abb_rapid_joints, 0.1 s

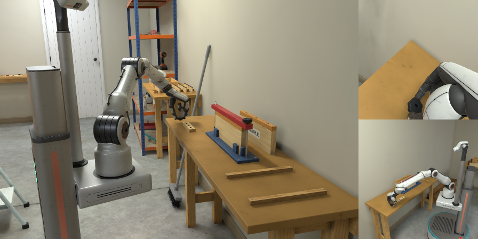R joints -49 46 62 -59 71 61, 640 507 41, 0 0 -100, 96 -27 0, 16, tips 21 41 176, 22 95 178, 9 62 97, -14 57 86, -30 57 78. Torso joints 383. Base. Camera -255 -1187 511, 45 86 -25, 88 -47 -2
MoveAbsJ [-49.5,45.8,62.1,-58.5,71.3,61.5], vmax, fine, tool0;
g_MoveTo 15.6;
Set_thumb [21.4,41.3,176.5];
Set_index [22.0,94.6,177.9];
Set_middle [9.2,61.7,97.0];
Set_ring [-13.8,57.2,86.3];
Set_little [-29.8,57.0,77.8];
Set_torso [382.8];
Set_base [0.0,0.0,0.0];

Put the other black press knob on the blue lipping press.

MoveAbsJ [-47.6,41.0,66.1,-57.7,70.8,59.3], vmax, fine, tool0;
g_MoveTo 0.6;
Set_thumb [22.3,55.0,173.5];
Set_index [23.7,80.0,174.2];
Set_middle [9.2,61.7,93.0];
Set_ring [-13.8,58.2,82.3];
Set_little [-29.9,57.8,75.6];
Set_base [0.1,-0.1,0.0];
